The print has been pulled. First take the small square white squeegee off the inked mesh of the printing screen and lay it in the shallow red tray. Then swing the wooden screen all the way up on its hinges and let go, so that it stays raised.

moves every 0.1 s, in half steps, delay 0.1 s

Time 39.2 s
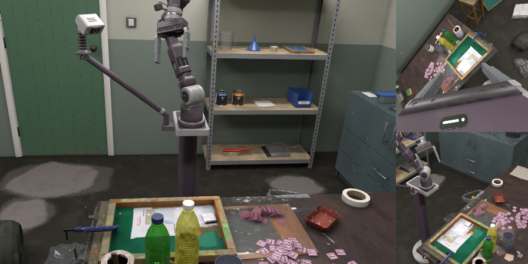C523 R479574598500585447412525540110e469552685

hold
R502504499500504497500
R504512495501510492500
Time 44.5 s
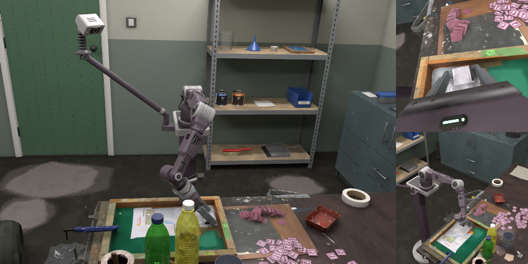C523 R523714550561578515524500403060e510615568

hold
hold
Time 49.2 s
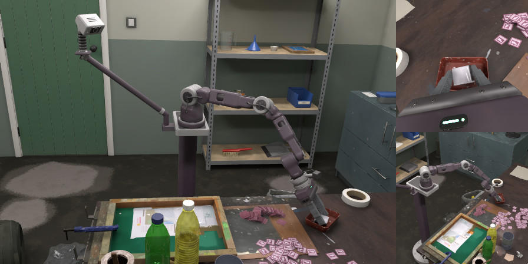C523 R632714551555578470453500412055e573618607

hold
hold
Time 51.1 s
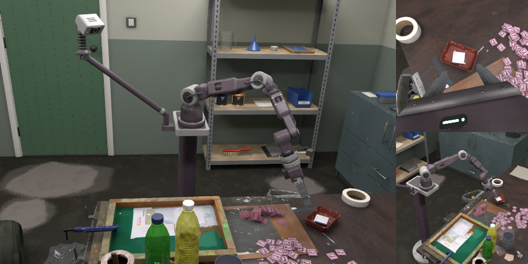C523 R609694558539591484492486401081e567591610

R385488528501438539500
R384490531504436537505
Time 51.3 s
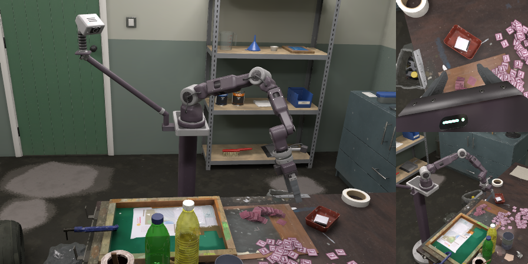C523 R600693560532594489510485402085e566589610

R386494529509436533500
R385496528513434532504
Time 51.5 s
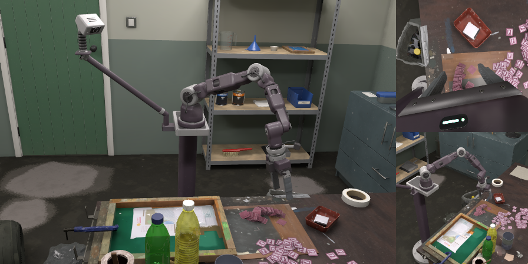C523 R589692563522597496532488406090e564586610

R385498528515434531500
R386502529518434529505
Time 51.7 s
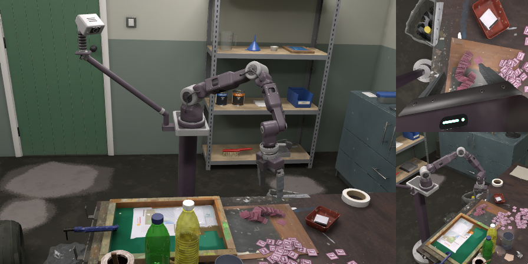C523 R578691565512599503554496416094e562584608

R383506529521434527500
R383508529526434523505
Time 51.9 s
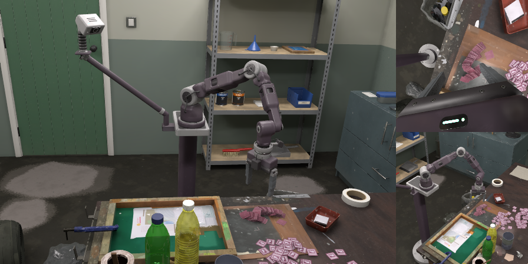C523 R566691568501599510571506430099e560583606

R386510529529434521500e489516474
R388512528530436518504e491522474
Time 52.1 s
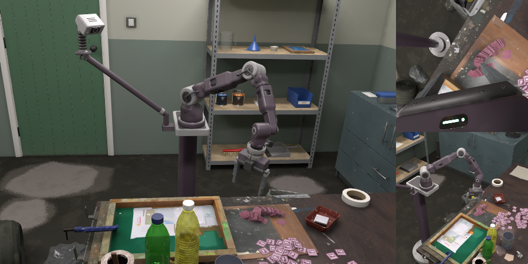C523 R552692572488597519586520454104e558584602

R389518527532440517500
R397522524532446514500
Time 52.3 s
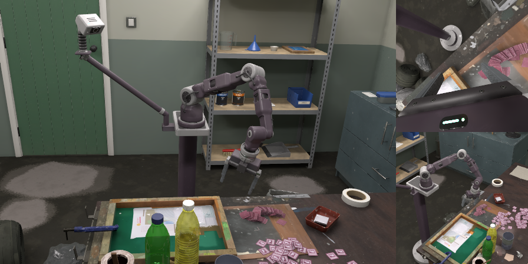C523 R544693574480595524592527471108e557585601

R412534518527456510500
R432542514520468508500
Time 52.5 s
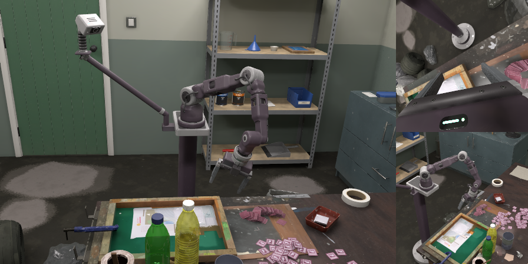C523 R534695577471591529594533492108e556588598

R456546507513482505500
R472544502
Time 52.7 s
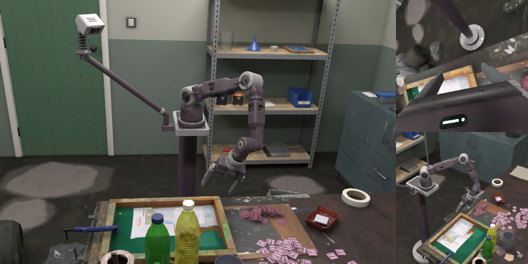C523 R525701579464587533593535508108e555594593

R487536499
R493524500
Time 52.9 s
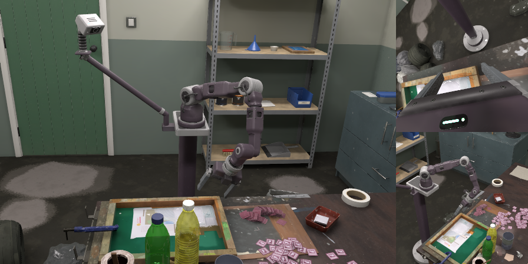C523 R523704578463586534593536510108e555597592

R497510500
R499504498
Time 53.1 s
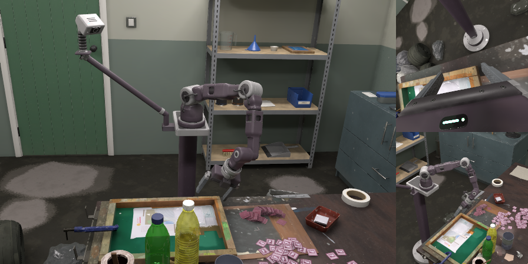C523 R522707579463586534593536510108e555599591

hold
hold
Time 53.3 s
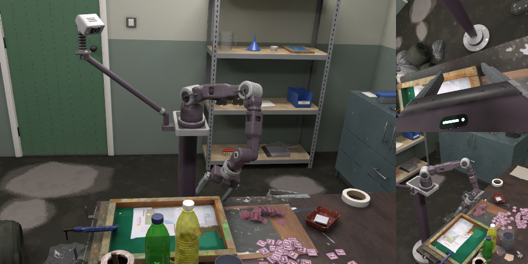C523 R522707578463586534593536510108e555599591

hold
R500504500
R498508501
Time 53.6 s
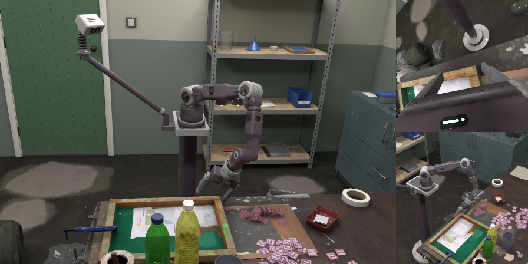C523 R522708578463587534593536510108e555599591

R496514501
R493518500
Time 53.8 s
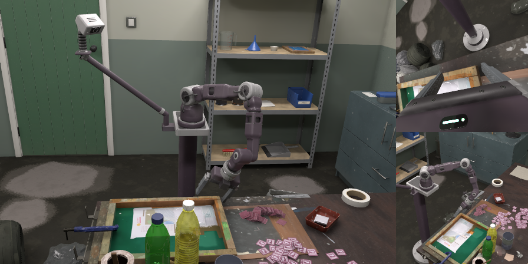C523 R522709578463587534593536510108e555600591

R489516498
R486512498
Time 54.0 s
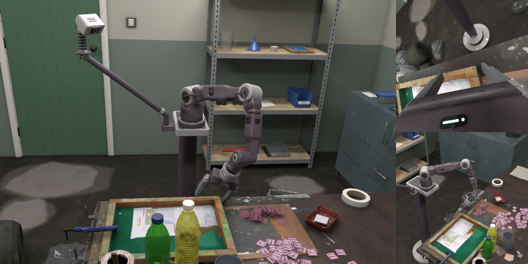C523 R521711578463586534593536510108e555602590

R483506497
R479502498
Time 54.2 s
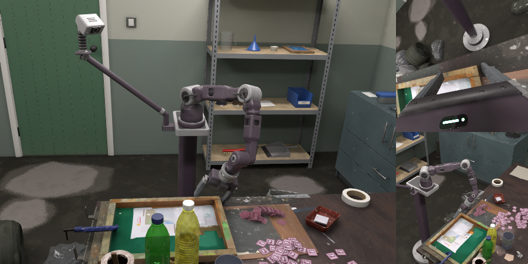C523 R521711578464587534593535510109e554602589

R480494499499500506500
R483484500499500508500
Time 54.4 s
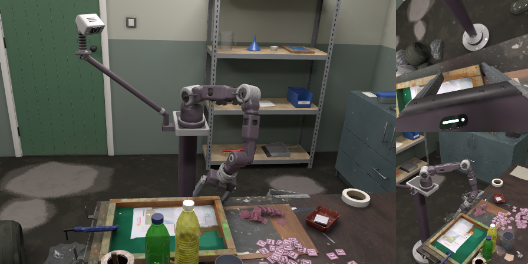C523 R519711578465587534593534510110e553601589

R484468499499500516500
R486456500497500524500
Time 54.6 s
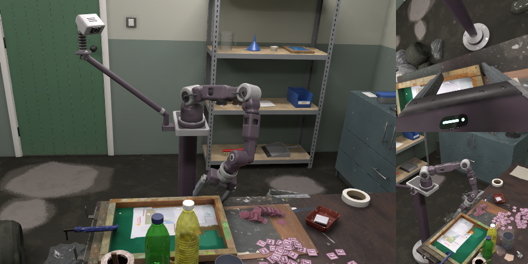C523 R519710578464587533593535510110e554601589

R487444499498500531500
R486436500497500534500
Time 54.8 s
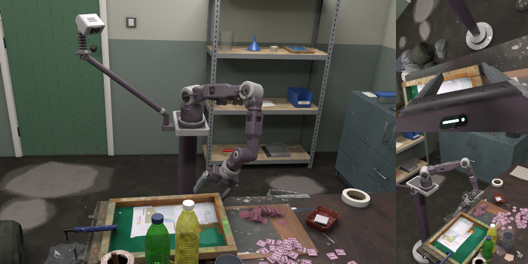C523 R520705578458585532590542510110e556599592

R484422502497500534500
R480410499496500530500
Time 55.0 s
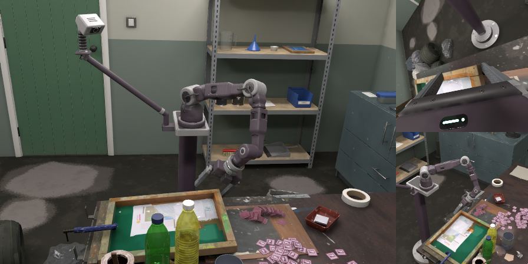C523 R520697578448579531585552509110e561597598

R474398499497500520500
R467390499496498512500
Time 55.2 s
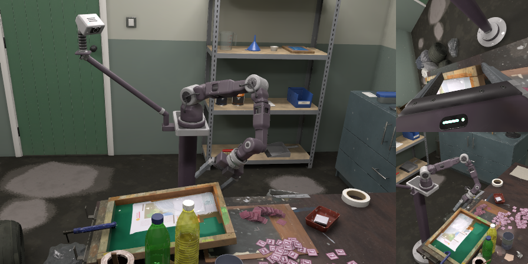C523 R518687578443576530581557509110e562592601

R459384497495496506500
R453386496493496505493e478420542
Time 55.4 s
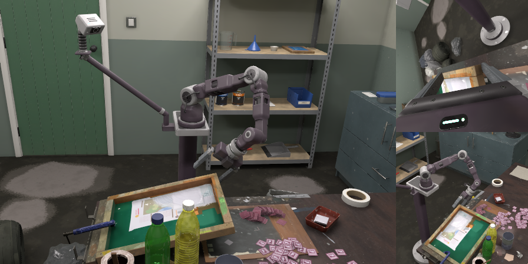C523 R515676578442577528581558509110e560583605

R450386496492496503500
R446390497492494503483
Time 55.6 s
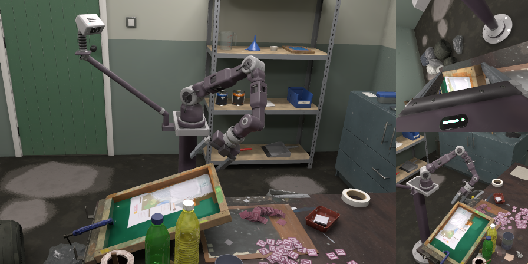C523 R511665577442578525581558508109e557575610

R440394496492494503500
R433396496492494503473
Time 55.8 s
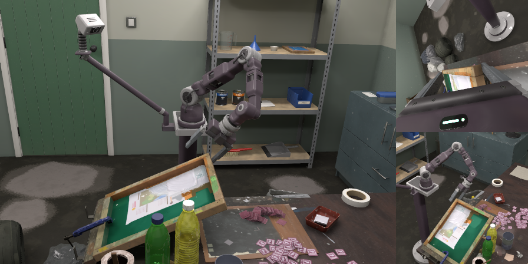C523 R506654577442578521581558509094e552567614

R425400494492496503500
R422406494494496502490
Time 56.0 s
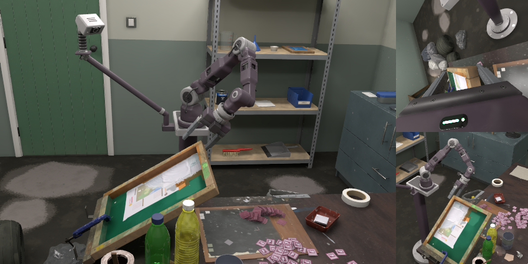C523 R501647576442579518581558509083e549563616

R417410493493494500500
R411416492493494500490
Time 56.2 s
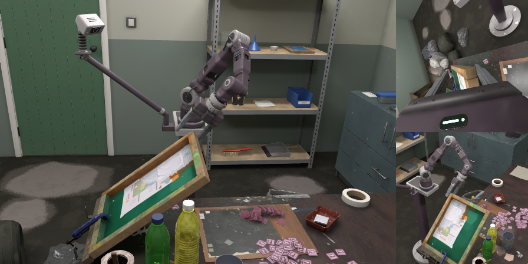C523 R494638575442580515581558509074e543557619

R405422491491494501500
R404426489491494501496
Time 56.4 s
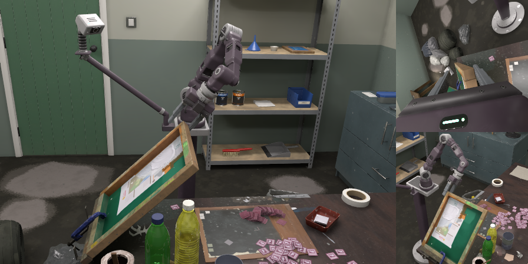C523 R485630574442581512582557509065e536552622

R401432489493494500500
R399438489493496500500
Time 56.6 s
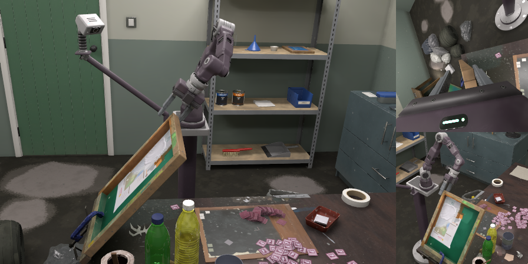C523 R473621573442581507582557509062e526546626

R393446488493496500500
R392452486491494501500
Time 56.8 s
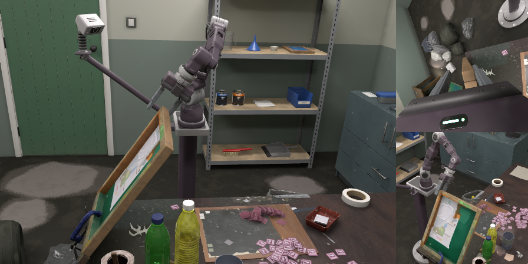C523 R465616572443582505582557508062e523545626

R388458484491494501500
R389464485491494501500
